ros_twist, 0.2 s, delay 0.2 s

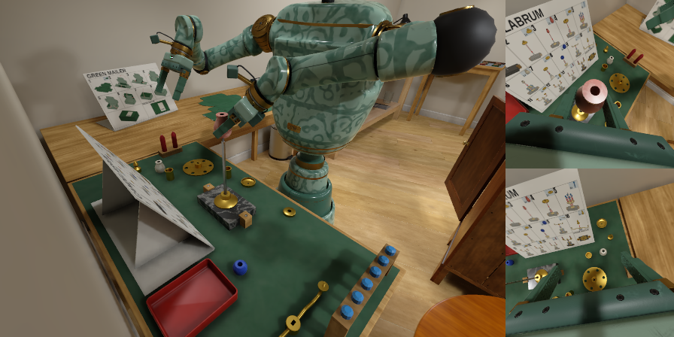R 471 -295 311, 51 1 -86, 0 -100 -1, 110. L 471 2 281, 36 -62 -70, -87 -50 0, 47. Base. Camera 830 487 546, -59 -60 -54, -73 69 3

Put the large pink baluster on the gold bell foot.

right_twist: {linear: {x: 0.000, y: 0.000, z: 0.000}, angular: {x: 0.00, y: 0.00, z: 0.00}}
right_gripper: {position: 0.110}
left_twist: {linear: {x: 0.000, y: 0.001, z: -0.030}, angular: {x: 0.00, y: 0.00, z: 0.00}}
left_gripper: {position: 0.037}
cmd_vel: {linear: {x: 0.000, y: 0.000}, angular: {z: 0.00}}
